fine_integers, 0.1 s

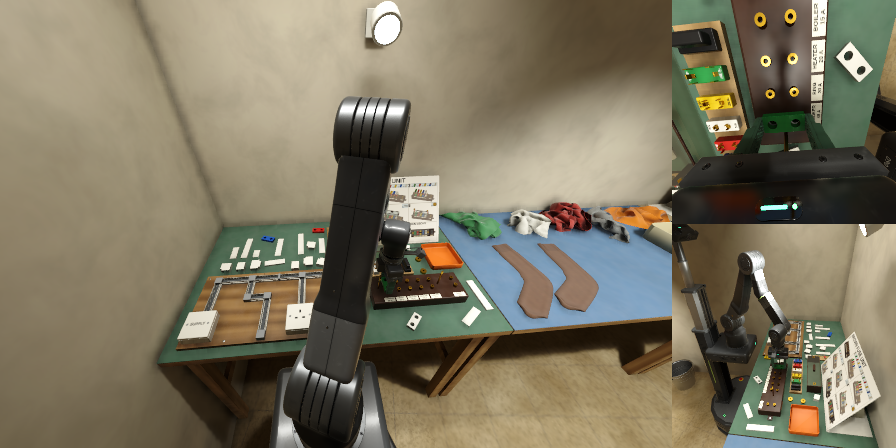R 401 -217 65, 0 0 -100, -100 -2 0, 57. Base. Camera -83 -7 705, 79 -6 -61, -7 -100 0
40127,-21706,6548,22455,-21948,74,5730,0,0,0

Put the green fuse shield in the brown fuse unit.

40040,-21652,5623,22480,-21968,26,5132,-20,-13,1
